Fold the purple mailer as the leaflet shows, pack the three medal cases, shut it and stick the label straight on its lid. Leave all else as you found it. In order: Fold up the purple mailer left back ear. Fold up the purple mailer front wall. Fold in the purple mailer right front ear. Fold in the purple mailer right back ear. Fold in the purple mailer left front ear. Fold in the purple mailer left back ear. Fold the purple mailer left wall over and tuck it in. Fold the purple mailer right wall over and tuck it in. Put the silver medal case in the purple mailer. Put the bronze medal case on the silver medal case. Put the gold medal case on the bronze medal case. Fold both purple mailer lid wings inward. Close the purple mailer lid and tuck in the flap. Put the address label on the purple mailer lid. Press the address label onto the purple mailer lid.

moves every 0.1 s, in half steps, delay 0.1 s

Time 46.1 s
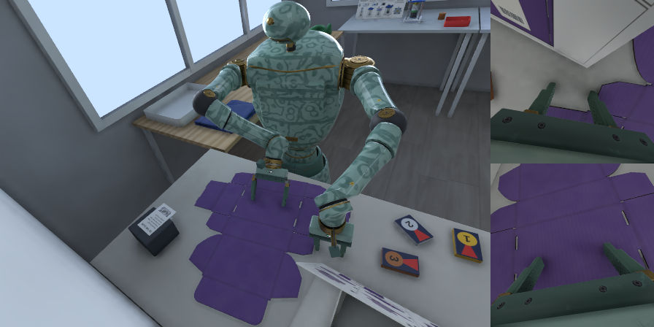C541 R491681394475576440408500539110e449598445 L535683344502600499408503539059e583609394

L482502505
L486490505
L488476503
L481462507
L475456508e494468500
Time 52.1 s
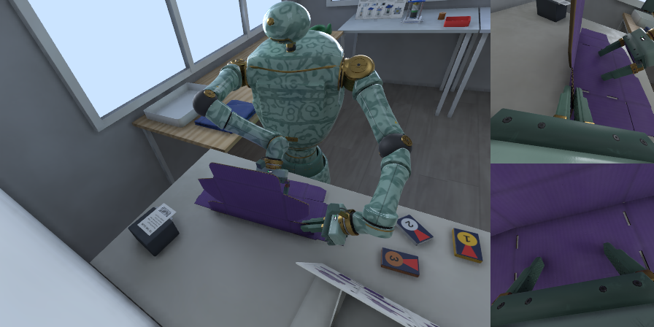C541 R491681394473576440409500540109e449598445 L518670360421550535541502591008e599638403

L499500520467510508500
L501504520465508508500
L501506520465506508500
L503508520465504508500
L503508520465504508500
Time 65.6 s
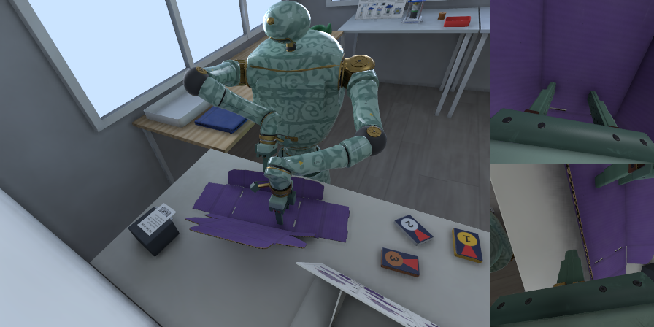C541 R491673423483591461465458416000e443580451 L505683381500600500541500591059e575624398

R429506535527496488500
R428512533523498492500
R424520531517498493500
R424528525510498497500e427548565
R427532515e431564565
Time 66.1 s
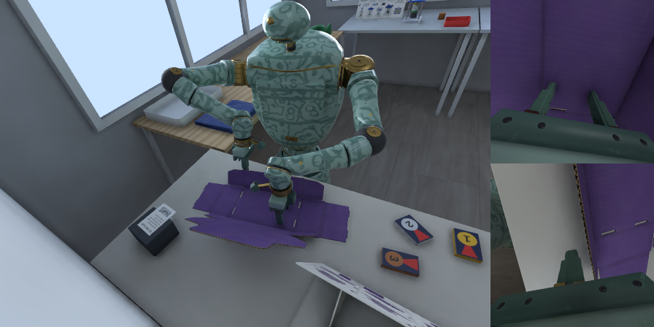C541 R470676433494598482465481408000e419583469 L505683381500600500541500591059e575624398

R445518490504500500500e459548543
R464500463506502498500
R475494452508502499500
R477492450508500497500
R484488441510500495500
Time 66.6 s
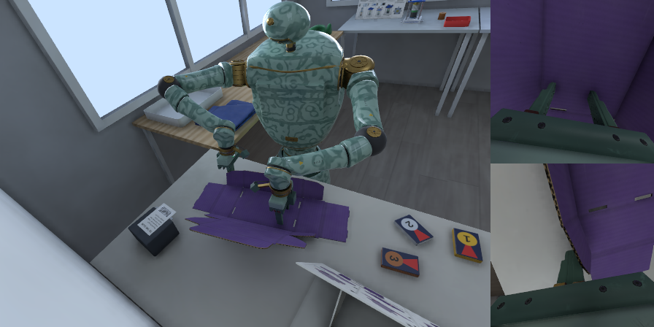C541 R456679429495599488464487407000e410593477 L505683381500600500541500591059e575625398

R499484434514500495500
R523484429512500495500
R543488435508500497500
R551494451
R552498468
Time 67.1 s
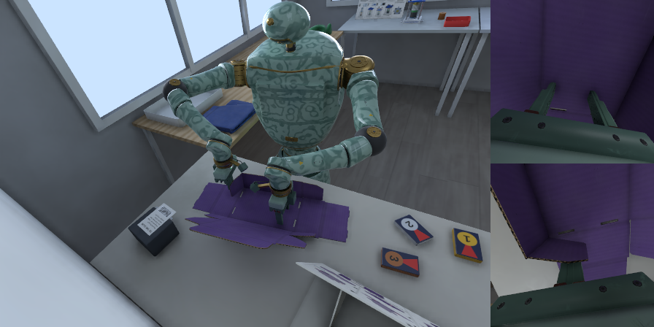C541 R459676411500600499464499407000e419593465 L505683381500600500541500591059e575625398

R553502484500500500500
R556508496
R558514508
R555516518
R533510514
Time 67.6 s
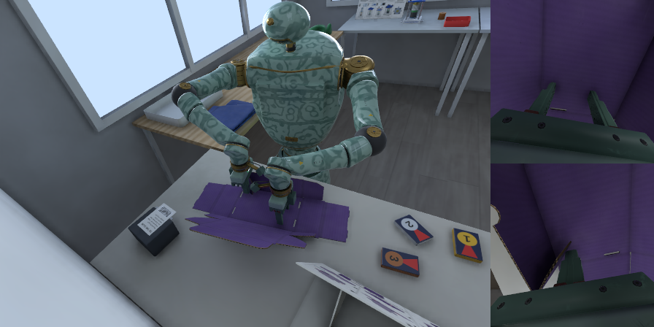C541 R474677408499600500464500407000e429594456 L505683381500600500541500591059e575625398

R504502504
R470490492
R445480484e475490520
R436480494e468488528
R437486508e464494532
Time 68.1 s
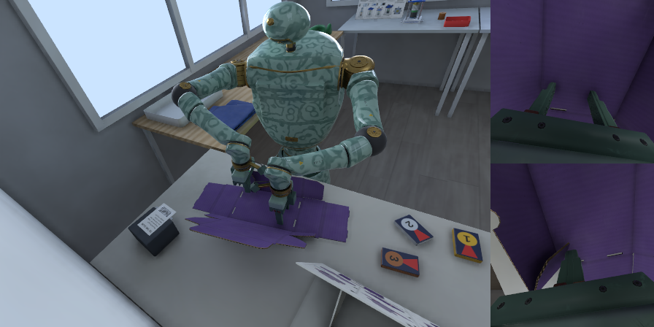C541 R472676408500600500464500407000e428593457 L505683381500600500541500591059e575625397

R438494526e457492541
R438500534500500498500e453500547
R433500511497500490500e450512553
R429498481493500481500
R432498461490500477500
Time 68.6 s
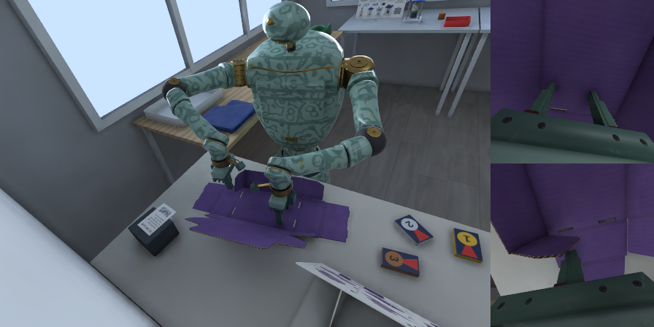C541 R454675412504600498464500407000e416593469 L505683381500600500541500591059e575625398

R435502453484500477500
R446506442479498481500
R457510431475498484500
R463510425473500486500
R467510432475500486500
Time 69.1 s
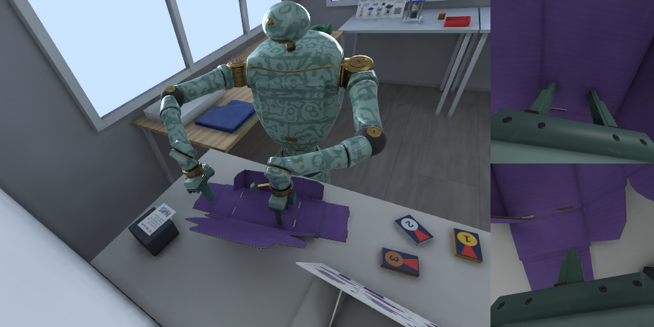C541 R438676398523596483465491407000e410604476 L505683381500600500541500591059e575625398

R479506456482500493500
R495502484492500497500
hold
hold
hold
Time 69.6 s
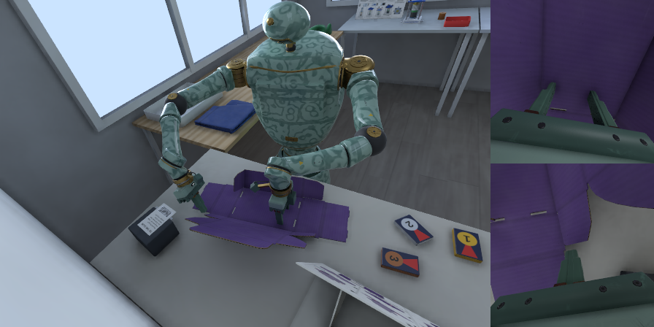C541 R433677389529591471465482408000e411610475 L505683381500600500541500591059e575625398

hold
R488508467495498490500
R482516437487496481500
R502520438487496483500
R523514455491498487500e535522464
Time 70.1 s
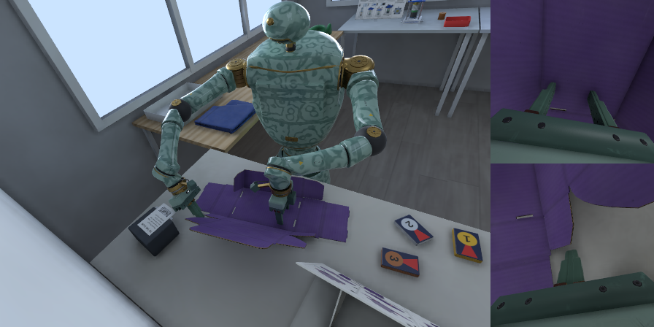C541 R431679381537587467465480408000e415615470 L505683381500600500541500591059e575625398

R526498494496500496500
R522482532502502504500
R518474553504502506500
R524476556506502506500
R541480549507502511500
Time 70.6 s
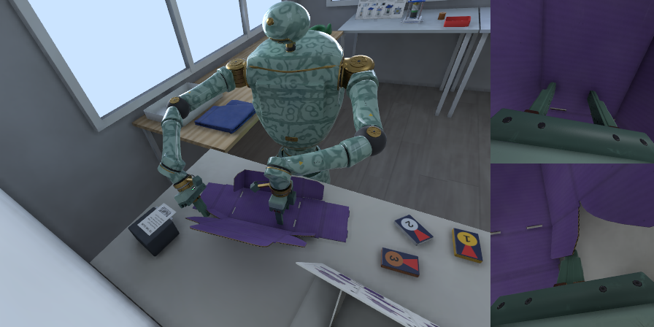C541 R437676385537586466464480409000e413613472 L505683381500600500541500591059e575625398

R557486540509502515500
R566492525508504523500e511450481
R568496509508506531500
R564498496508506535500
R559502486506506534500
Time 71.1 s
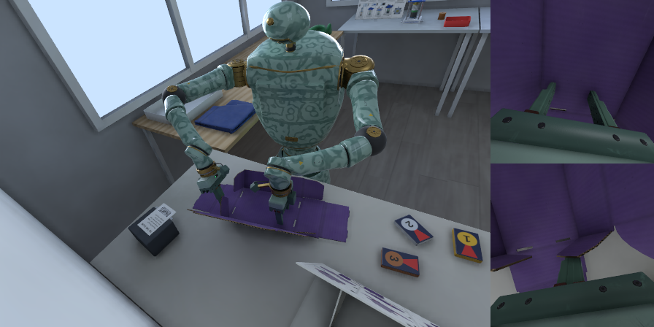C541 R453673392517594471464478409000e413601472 L505683381500600500541500591059e575625398

R552508475506508534500
R544514467504508532500
R539522459500506522500
R531526456497502510500
R518518471
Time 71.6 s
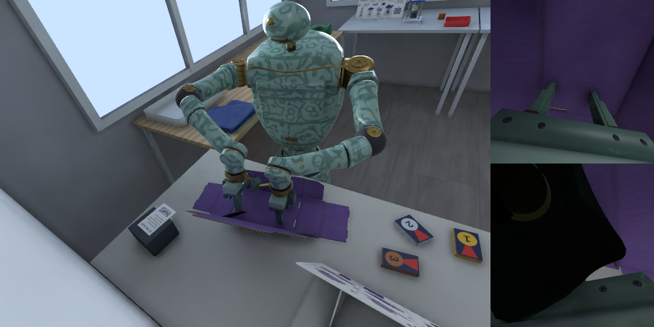C541 R465677384490596474465472411000e432595454 L505683381500600500541500591059e575625398

R503504492
R483484521500500500500
R467470542504500498500
R455470541e455468537
R446478530
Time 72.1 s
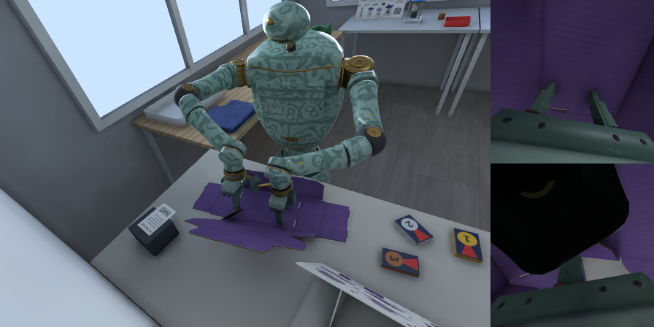C541 R462674387490596474465472410000e431594455 L505683381500600500541500591059e575625398

R437490520
R433494513504500500510
R459476517514500495500
R495454522525500492513 L504508504500498500491
R516444523529500490500 L510470507500496500500
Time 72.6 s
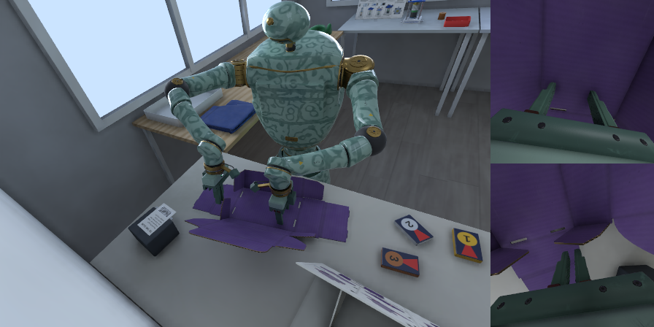C541 R449669393493598481465480409019e421591463 L505683381500600500541500591059e575625398

R527446522529500490519 L517428509500494500481
R551460516521500491500 L525406514
R578482507512500495520 L539408521500496500478
R588500498e551488463 L560438532500496500500
R585516494502500500517 L579466546500498500486
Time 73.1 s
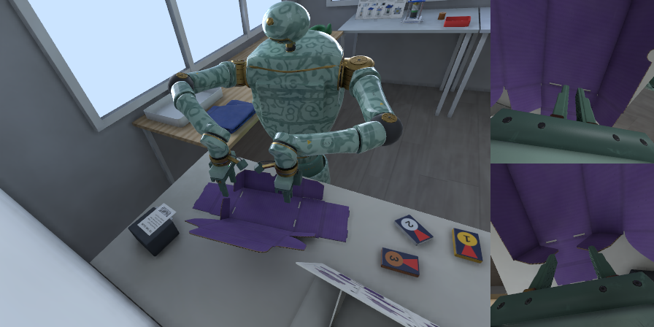C541 R462659397500600499464499407058e428585459 L512663385500600499538501593014e582613395

R560544496 L586484556498500502500
R532572500500500500515 L584492562496500502500
R510586501 L578500565490500503500
R502586500 L574508567484500505500
R500562502 L560534556484500505500
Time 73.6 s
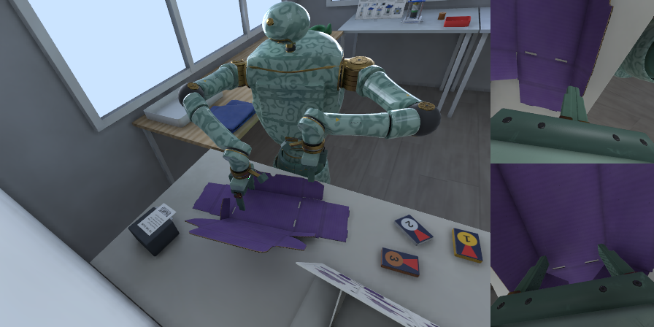C541 R473676395499600501464500407090e436593451 L534661400497600491537510592000e606609396

R500534502 L544562537490500503500
R500524500 L525584516496500502500
R500522500e504506498 L512588499
R500522502 L504558496
L502520498
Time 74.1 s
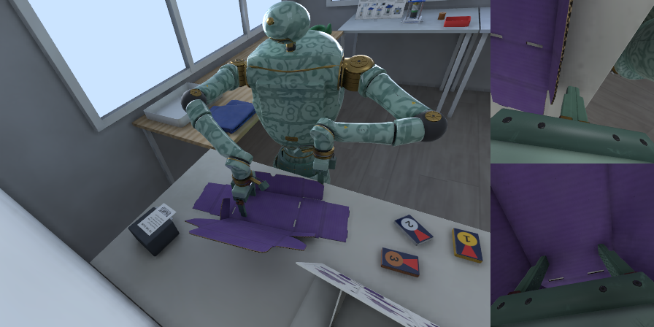C541 R473683395499600500464500407090e437598450 L543679406494599484536517592000e617620401

hold
L498500498
L497500490
L491494455506500496500
L481486421514498495500
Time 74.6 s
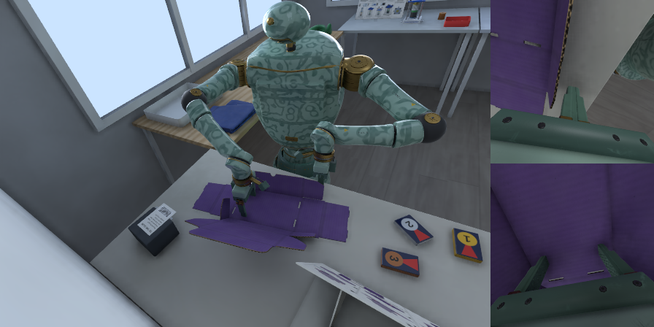C541 R473683395499600500464500407090e438598450 L542680404494599485537516592000e617622402

L467482420516498495500
L454482437516500495500
L439484458512500495500
L427488477508500497500
L428494493504500498500
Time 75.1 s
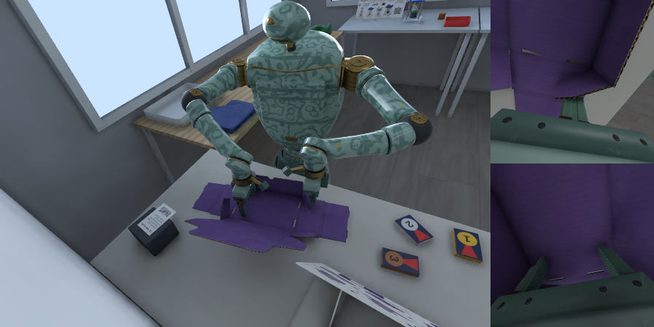C541 R473683395499600500464500407090e437598450 L530676388500600499537501593000e604618397

L437500508
L448504521
L454508531
L461512543
L471516548
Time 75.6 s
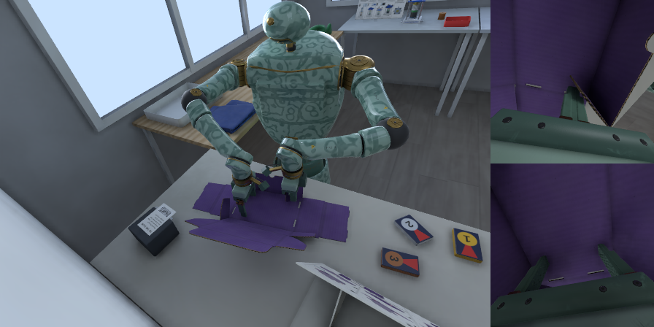C541 R473683395499600500464500407090e438598450 L515676393501600500536500593000e588618395

L484512531
L498504506
L516490473
L532480448
L543480451
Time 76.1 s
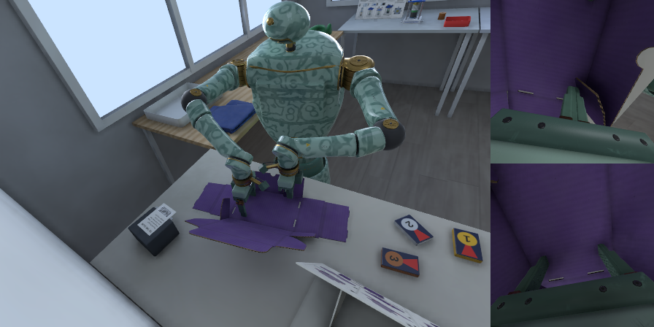C541 R473683395499600500464500407090e438598450 L514677395500600500536500593000e585619395

L552488466
L564496478
L569502485502500502500
L559500464505500510500
L542498439507500519500
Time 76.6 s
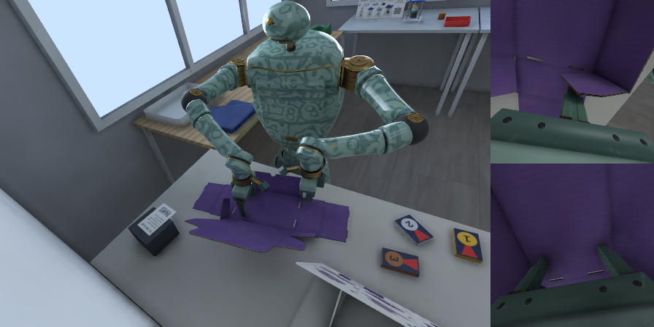C541 R473683395499600500464500407090e437598450 L530674387498600501537500593000e601617396

L529500424506500524500
L518502419504500526500
L501506420496502528500
L490510419490502527500
L482512419490502527500
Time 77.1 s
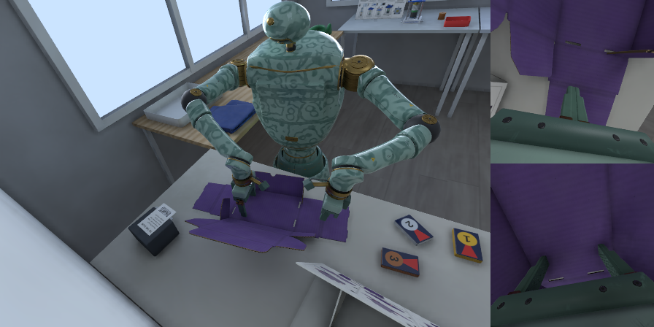C541 R473683395499600500464500407090e437598450 L535675366474597503537507593000e612622400

L479512424490502527500
L487508453493500518500
hold
L496502498
hold
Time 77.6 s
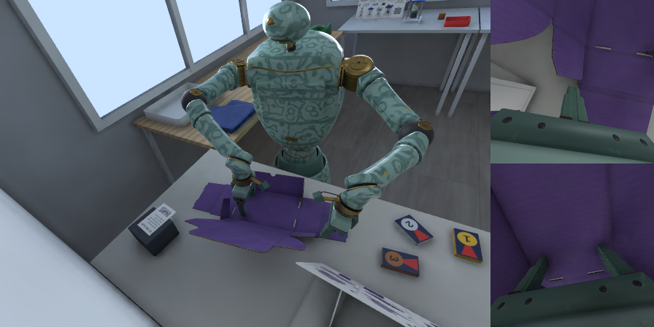C541 R473683395499600500464500407090e437598450 L532676354460591499536517592000e610627400

L496502494500500502500
L486502475501502512500
L475504456503504520500
L461508461503504520500
L455510481501502514500
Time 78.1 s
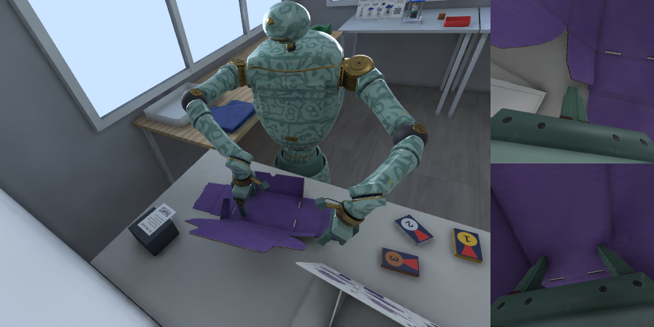C541 R473683395499600500464500407090e437598450 L528677347450587501536520591000e606629400

L475498512
L499484538500500496500
L513480549501498492500
L509480551501498490500
L494484558499498486500
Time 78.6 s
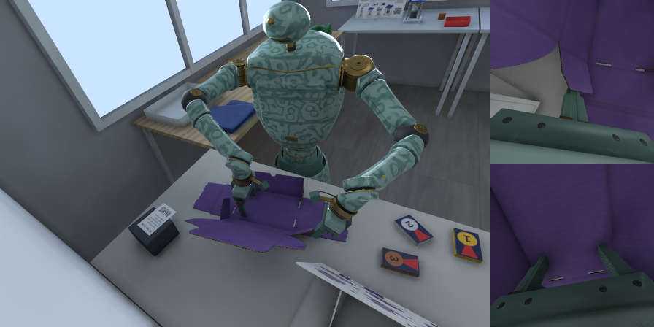C541 R473683395499600500464500407090e437598450 L525674355450587500535520592000e607629400

L478488563495496482500
L464494556490496477500
L453496545486494473500
L448500532484494471500
L446504524482494471500
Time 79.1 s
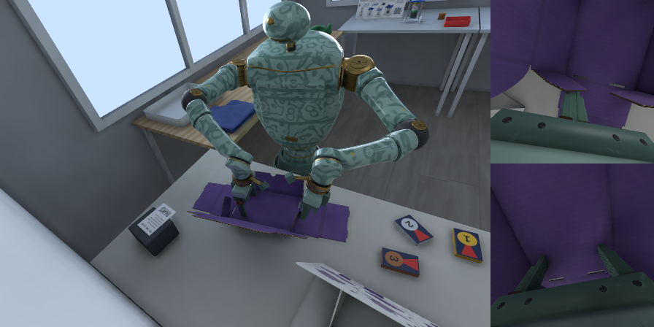C541 R473683395499600500464500407090e437598450 L517671369469595489535522591000e605625398

L447510512482492473500
L446516502484492475500
L447524490487496485500
L451528485492498495500
L471518490496500500500
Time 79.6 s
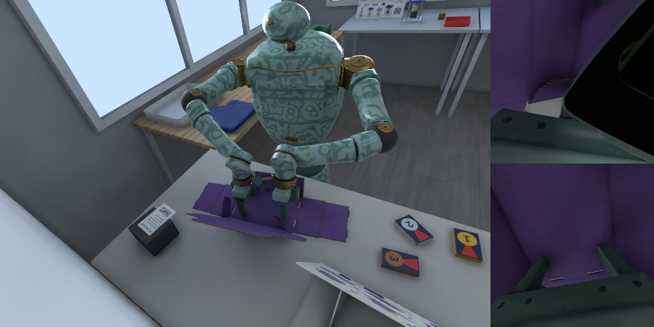C541 R473683395499600500464500407090e438598450 L503676371490596474535528589000e582621396

L494504498
L526486504502500500500
L552472506504500498500
L562472500504500498500
L561480488
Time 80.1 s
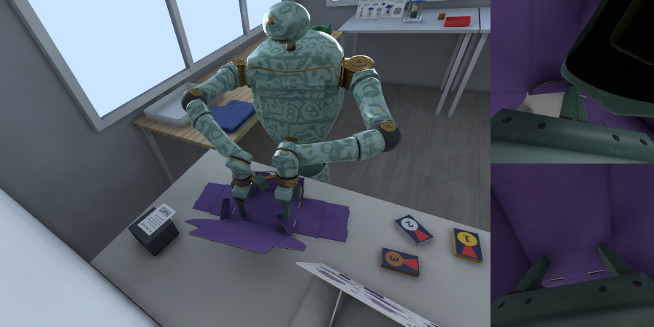C541 R473683395499600500464500407090e437598450 L508673371490596474535528589000e583621396

L562490472502500500500
L559496462504500500540
L536480474508500497540
L511464493515500493540
L500468500521500491526
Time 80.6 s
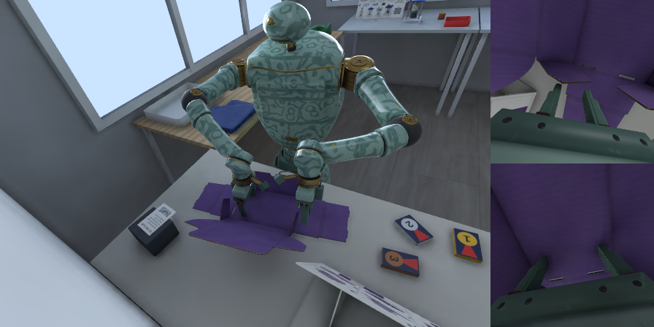C541 R473683395499600500464500407090e437598450 L521667365492597478535523591050e596618395

L500484500527500490538
L500490500529500490500
L498490502527500490522
L498490502527498490500
L500490502525498490500
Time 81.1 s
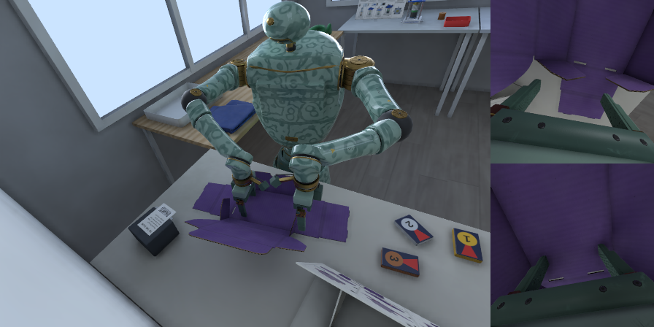C541 R473683395499600500464500407090e437598450 L521663366501600503536497593110e588611394

L500494500514500495500
hold
hold
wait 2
L498502498
L498502496
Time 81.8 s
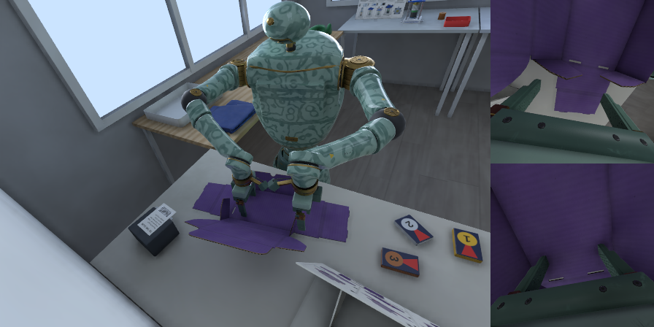C541 R473683395499600500464500407090e437598450 L521661366505599512536487593110e582609394

hold
hold
hold
L473502508502500498500
L453502517
L470500526496500502500
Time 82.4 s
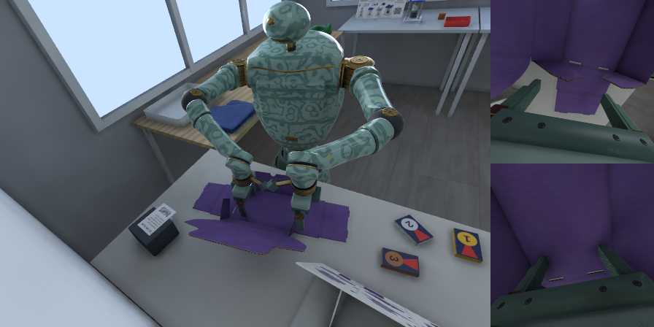C541 R473683395499600500464500407090e437598450 L519661367505599513536487592110e580609394

L500498532492500503500
L516498535
L514500535
L512504535504500500500
L514506533504500498494
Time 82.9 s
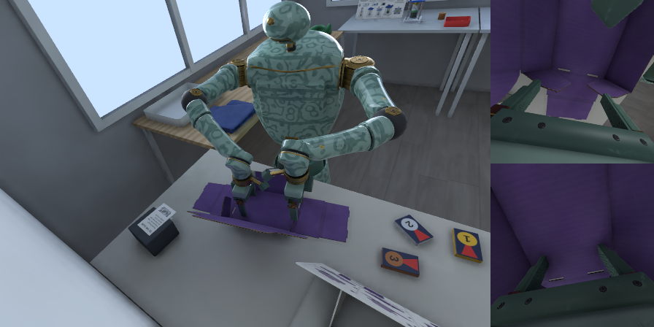C541 R473683395499600500464500407090e437598450 L517661376504600508536491593110e584609394

L510510523498500500500
L503514510492498503475
L498516502492500503500
R500516502500500498487 L496516496496500502474
R502478504 L496524496494500502500
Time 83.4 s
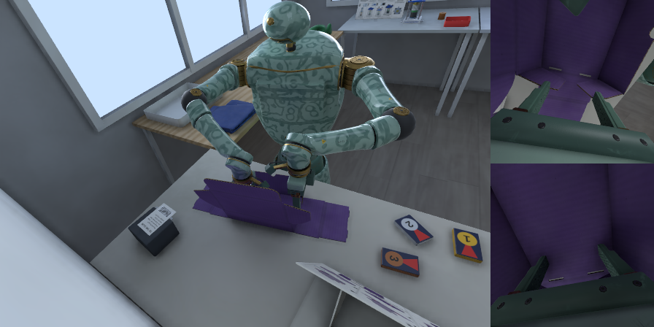C541 R473683395499600500464500407090e437598450 L519662381502600504535495593078e589610394

R505434508500498500480 L496522496492500503481
R506400506 L498526500494500504500
R503398508500502500493 L498520502496500502483
R495424512502514500500 L498522502
R487450515502528500495 L498514500504498498500
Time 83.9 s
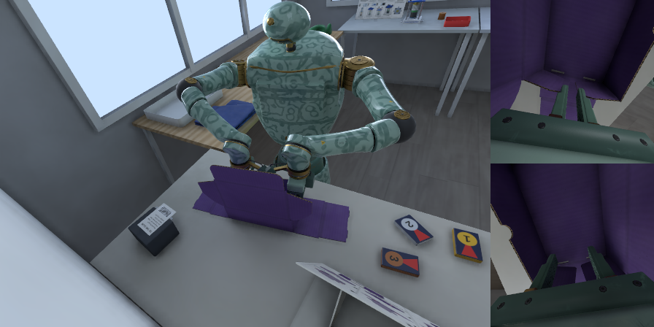C541 R475665397500600499464499407056e435587453 L519666381500600498535502594013e590613394

R483472515500534500500e493462518
R481484515500534500497
R483488515500536500500
R483490515500536500500
R487494513496534498500
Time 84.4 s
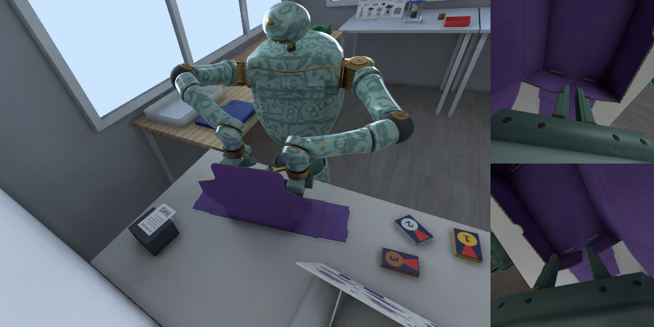C541 R470656402500600499437499423048e432578458 L518666381501600500534500594013e589613394

R489498509492534497497
R491502507490534497500
R494504506488534497500
R496504504486532497500
R496506504484532497500
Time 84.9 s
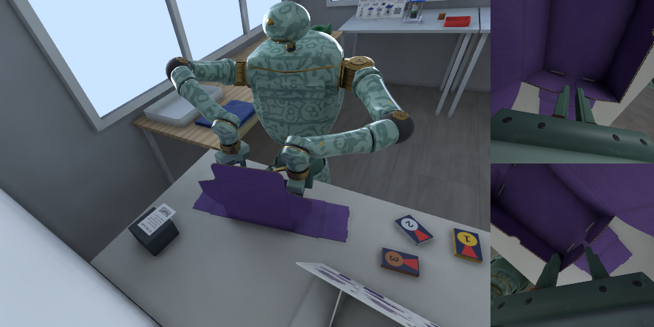C541 R468656405501600491415496448045e429573463 L518666381501600500534500594013e589613394

R496508504484532497500
R496506504484530497500e487498513
R496506504484530497500e481512511
R496506504484532497500e481516509
R496506502484532497500
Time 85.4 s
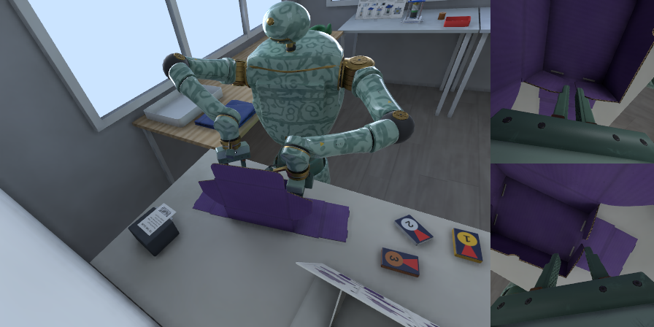C541 R467658406498597475403492477045e426572467 L518666381501600500534500594013e589612394

R496506504484532497500e494502506
R496506504484532497500e490512503
R494506504484532497500
R494508504484532497500
R496508506484532497500
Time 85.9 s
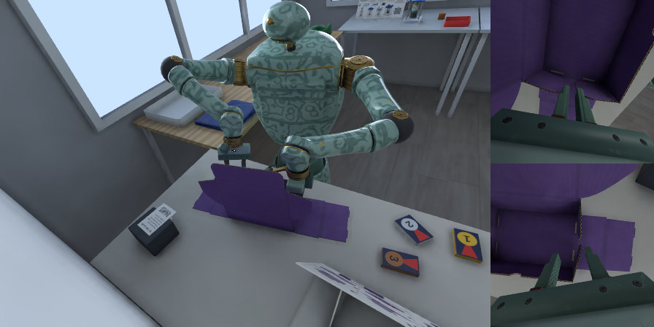C541 R466659407491592462401494509045e423573469 L518666381501600500534500594013e589612394

R496506506484532497500
R496504504484530497500e500508494
R496504502490518497500
hold
hold
